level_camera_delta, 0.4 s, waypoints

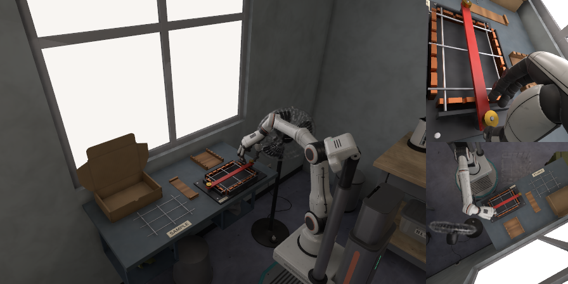R 227 1029 1511, 0 100 1, -100 0 -9, 44, tips 16 32 177, 34 97 178, 9 97 178, -14 57 94, -31 55 84. Base. Camera 1101, 0 51 86, 100 0 0

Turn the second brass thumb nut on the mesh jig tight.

R467500483500500499499t511501500i500501500m500499499r500500500l500500500 B500500500
